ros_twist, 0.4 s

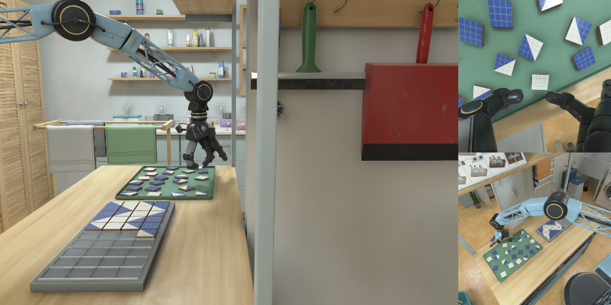R 793 540 57, 1 3 -100, 43 90 3, 39, tips 0 -32 158, 30 124 157, 0 30 161, -30 124 157. Camera 1041 -839 364, -10 98 -18, 99 10 0

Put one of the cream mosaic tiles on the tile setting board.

twist: {linear: {x: 0.001, y: 0.034, z: -0.035}, angular: {x: 0.00, y: 0.00, z: 0.00}}
gripper: {position: 0.038}
thumb: {thumb_x: 0.000, thumb_y: 0.000, thumb_z: 0.000}
index: {index_x: 0.000, index_y: 0.000, index_z: 0.000}
middle: {middle_x: 0.000, middle_y: 0.000, middle_z: 0.000}
ring: {ring_x: 0.000, ring_y: 0.000, ring_z: 0.000}
